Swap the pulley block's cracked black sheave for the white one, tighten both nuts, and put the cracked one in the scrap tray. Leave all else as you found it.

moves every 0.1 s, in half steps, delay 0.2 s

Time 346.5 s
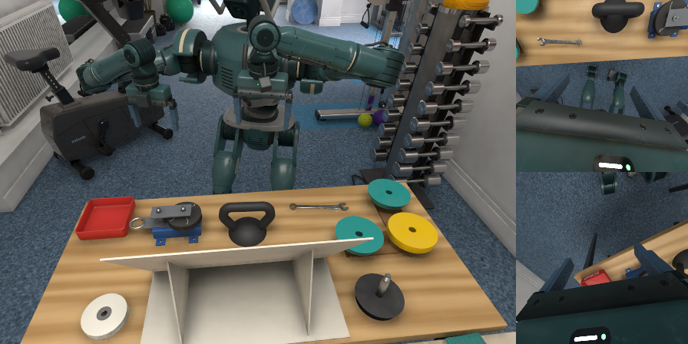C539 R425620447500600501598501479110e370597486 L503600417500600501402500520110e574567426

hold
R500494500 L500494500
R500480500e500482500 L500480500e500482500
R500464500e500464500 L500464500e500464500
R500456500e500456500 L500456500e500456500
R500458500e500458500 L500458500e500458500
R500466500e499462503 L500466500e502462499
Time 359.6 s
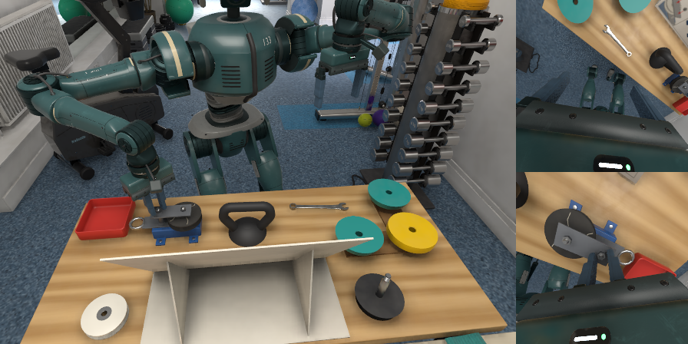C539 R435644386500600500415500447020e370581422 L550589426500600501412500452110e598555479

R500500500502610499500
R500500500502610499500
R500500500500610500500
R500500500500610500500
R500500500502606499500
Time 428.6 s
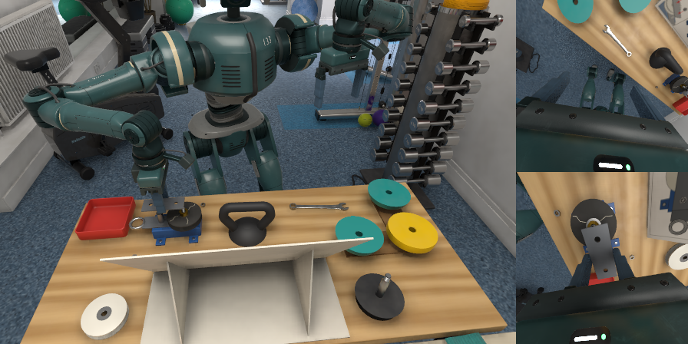C539 R435638382500600500509500400039e370583422 L550589426500600501412500452110e598555479

R408500447
R408500447
R409502448e494488513
R414512450
R441546465
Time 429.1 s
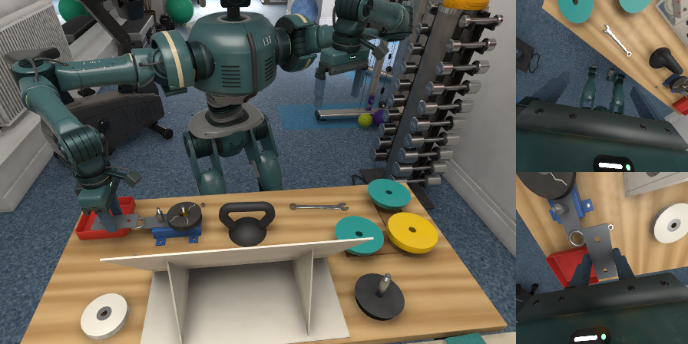C539 R410638367500600500509500400039e367573428 L550589426500600501412500452110e598555479

R472582484
R493592495498500501500
R500584500
R501560502
R501536502
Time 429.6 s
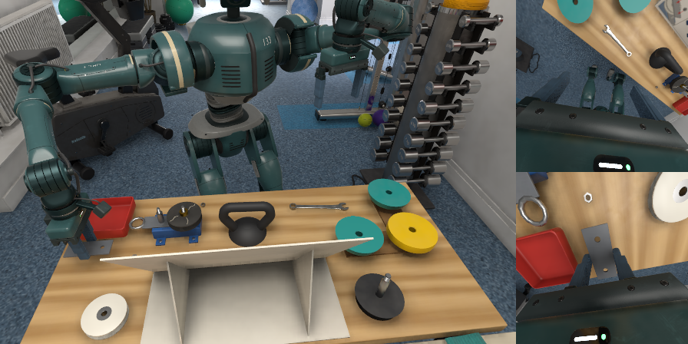C539 R399655361500600500508500400039e368579425 L550589426500600501412500452110e598555479

R502522499
R502514499
R500506500
hold
hold
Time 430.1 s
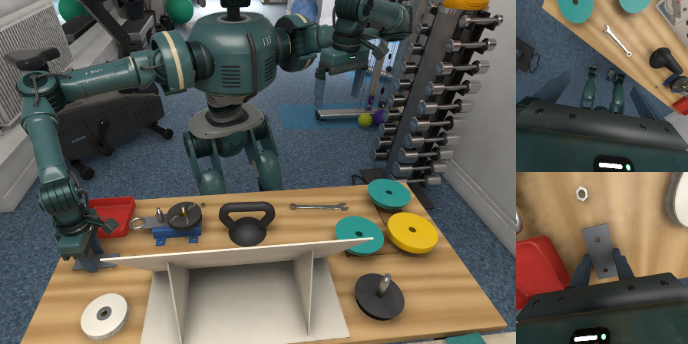C539 R399663361500600500508500400039e369581424 L550589426500600501412500452110e598555479

R501502502500500500514
R501502502500500500511
hold
hold
R500496500
R498486501
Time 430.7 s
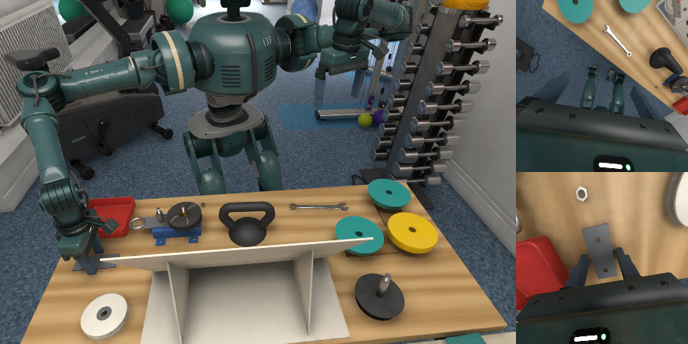C539 R399663361500600500508500400050e369581424 L550589426500600501412500452110e598555479

R500464500
R500444500
R503426501
R509412504
R529420515500500500497
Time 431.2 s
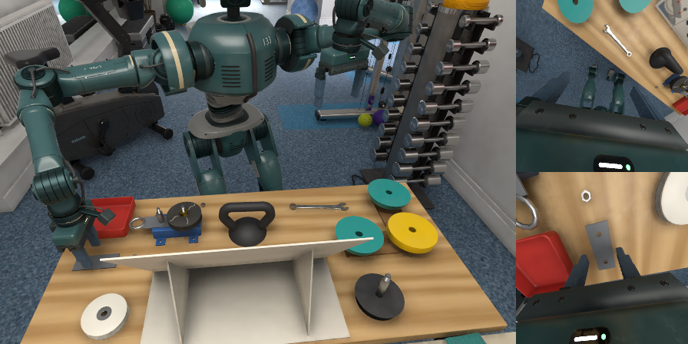C539 R400651361500600500508500400050e368576426 L550589426500600501412500452110e598555479

R558444529500500500507
R580470540502500499506
R589490544
R590498545502500499507
R591500547
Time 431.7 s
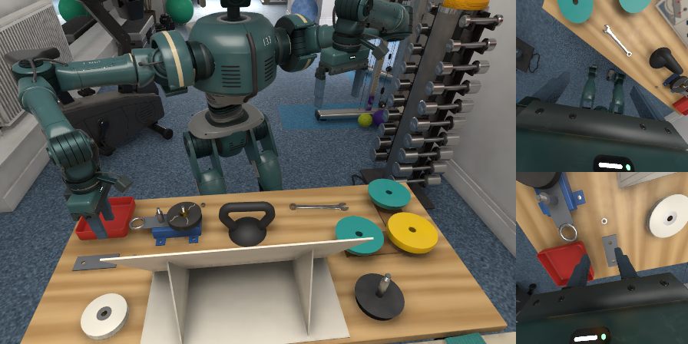C539 R416638369500600500508500400045e368576426 L550589426500600501412500452110e598555479

R590500545
R590502545
R586502543500500500496
R578500541e541550458
R563500533e536536466
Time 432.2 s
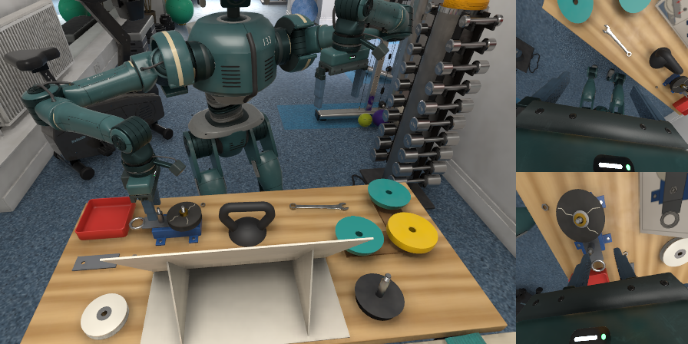C539 R440638381500600499508499400038e374590417 L550589426500600501412500452110e598555479

R542500522e528528477
R523500512
R509500504
hold
hold
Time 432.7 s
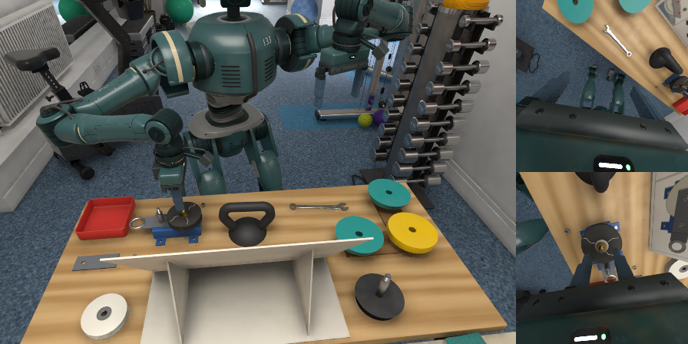C539 R451638387500600499508499400038e381597411 L550589426500600501412500452110e598555479

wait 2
R500514500500500500496
R500528500500500500493
R500536500
R499536498
R500530500
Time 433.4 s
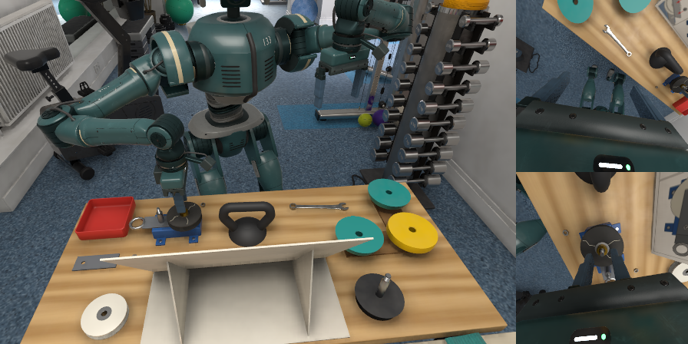C539 R451643387500600500508500400031e381598412 L550589426500600501412500452110e598555479

R500520500
R500512500
R500504500
hold
R500500500500500500469
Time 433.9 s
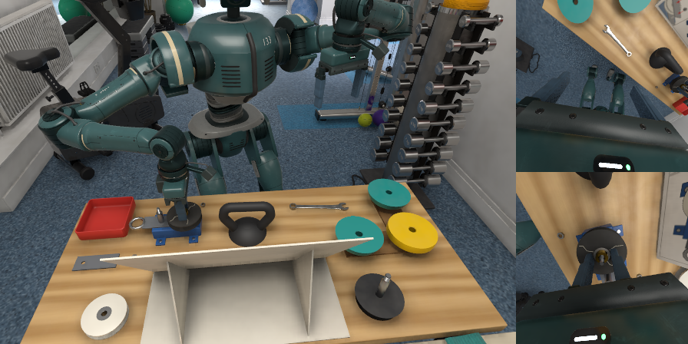C539 R451648387500600500508500400031e380599412 L550589426500600501412500452110e598555479

hold
hold
hold
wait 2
R500486500
R500472500
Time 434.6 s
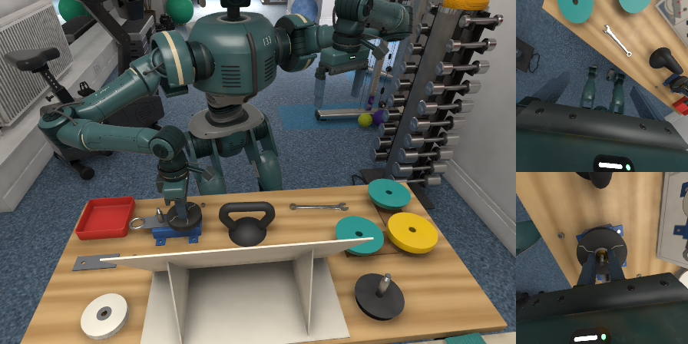C539 R451648387500600500508500400021e380599412 L550589426500600501412500452110e598555479

R500460500
R495456498
R470464483
R444478465
R423490454
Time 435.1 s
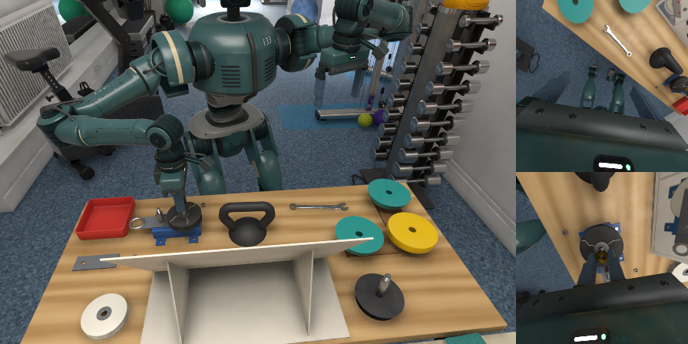C539 R449639386500600499508499400021e379595413 L550589426500600501412500452110e598555479

R412498446
R408500444
R408500444
R417500439
R430500429
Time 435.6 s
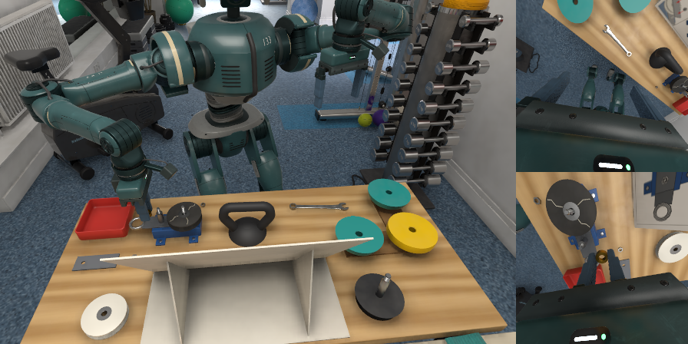C539 R427637372500600500508500400021e370582422 L550589426500600501412500452110e598555479

R468504415
R501514409
R515550437
R512584468
R506592490
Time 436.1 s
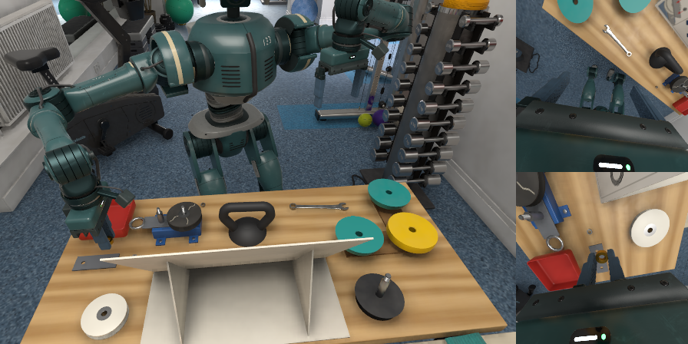C539 R417640352501600501508501400021e377593414 L550589426500600501412500452110e598555479

R503584498
R503560501
R503538501
R500522500
R500516500
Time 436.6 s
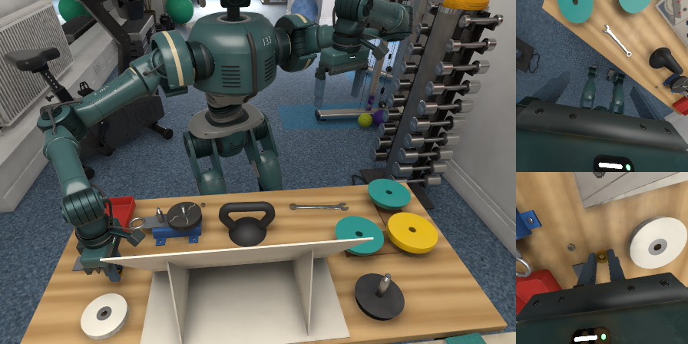C539 R418661349500600500508500400021e380599414 L550589426500600501412500452110e598555479

hold
hold
R501502502500500500515
R501502502500500500512
hold
